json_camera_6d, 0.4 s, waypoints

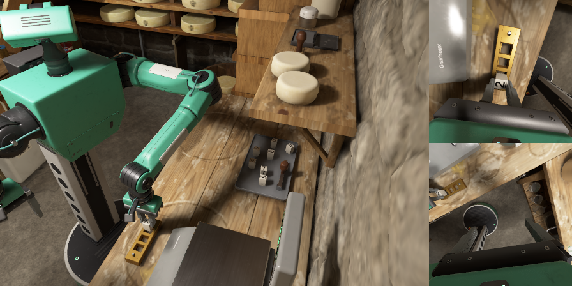R -467 203 703, 0 75 66, -56 55 -62, 110. L -218 255 989, 0 76 65, -95 -21 24, 25. Base. Camera 908, 0 -75 -66
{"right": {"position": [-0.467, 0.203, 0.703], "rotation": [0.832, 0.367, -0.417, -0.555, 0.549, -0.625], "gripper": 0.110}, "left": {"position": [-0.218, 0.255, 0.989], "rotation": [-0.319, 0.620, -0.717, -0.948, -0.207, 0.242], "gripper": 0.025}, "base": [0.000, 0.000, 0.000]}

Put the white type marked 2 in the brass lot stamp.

{"right": {"position": [-0.467, 0.203, 0.703], "rotation": [0.832, 0.366, -0.417, -0.555, 0.548, -0.625], "gripper": 0.110}, "left": {"position": [-0.218, 0.263, 0.995], "rotation": [-0.319, 0.620, -0.717, -0.948, -0.206, 0.243], "gripper": 0.001}, "base": [0.000, 0.000, 0.000]}
